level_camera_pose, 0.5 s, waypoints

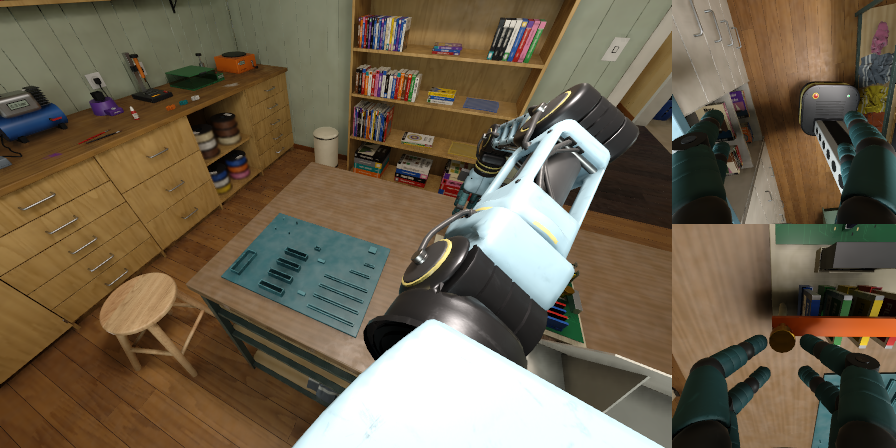R 380 500 581, -7 100 3, -42 0 -91, 30, tips 18 -23 131, 19 23 131, -19 23 131, -19 -22 131. L -409 429 -232, 0 100 0, 58 0 82, 112, tips 19 66 131, 19 -66 131, -19 -66 131, -19 66 131. Base. Head -55 44. Camera 660, 0 70 72, 100 0 0
R595625395493600503458500409030t500500500i500500500m500500500r500500500 L398607192500600500558500582112t500500500i500500500m500500500r500500500 B500500500 E500500

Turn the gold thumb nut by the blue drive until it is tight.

R596625390495600494575500434030
